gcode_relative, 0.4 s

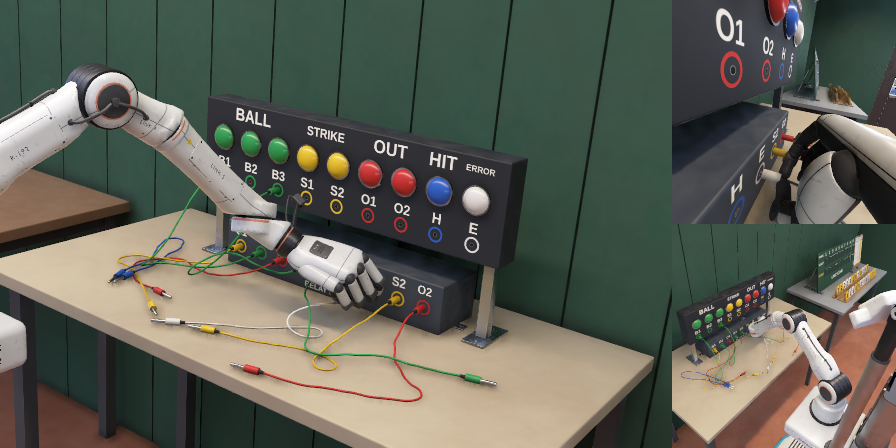R 818 -347 37, 51 -23 -83, 0 -96 26, 0, tips 24 53 154, 28 76 155, 9 61 99, -14 57 88, -30 57 79. Base. Camera -638 -1308 755, 77 56 -30, 60 -80 7

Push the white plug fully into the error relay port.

G91 G1 X8.3 Y0.1 Z0.1 A0.0 B0.0 C0.0 S0.1
M100 (thumb) 1.1 10.3 -7.0
M100 (index) 1.6 -9.1 -7.0
M100 (middle) 0.0 -0.1 -5.4
M100 (ring) 0.3 1.2 -5.0
M100 (little) -0.8 1.2 -3.6
M100 (base) -0.3 0.0 0.0
